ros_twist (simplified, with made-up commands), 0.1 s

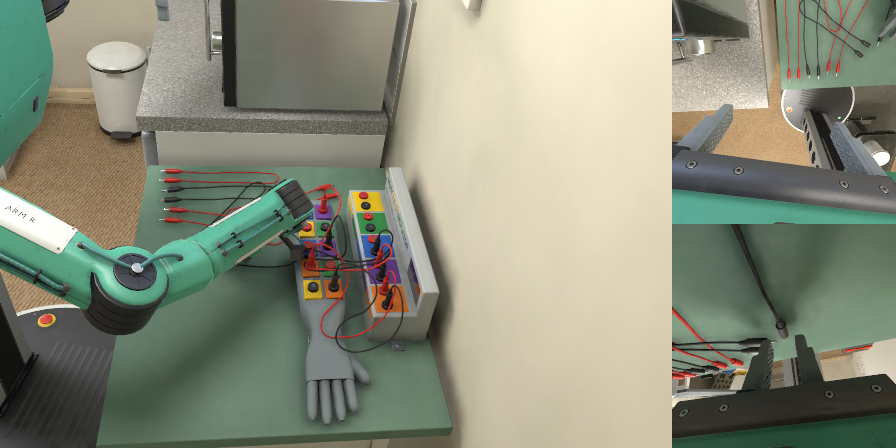R 475 36 35, -66 -1 -75, 3 -100 -1, 25. L 320 328 411, 0 0 -100, 0 -100 0, 110. Camera 731 -821 931, -2 74 -67, 99 12 10

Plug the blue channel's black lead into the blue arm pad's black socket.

right_twist: {linear: {x: -0.011, y: 0.006, z: -0.068}, angular: {x: 0.00, y: 0.00, z: 0.00}}
right_gripper: {position: 0.025}
left_twist: {linear: {x: 0.000, y: 0.000, z: 0.000}, angular: {x: 0.00, y: 0.00, z: 0.00}}
left_gripper: {position: 0.110}
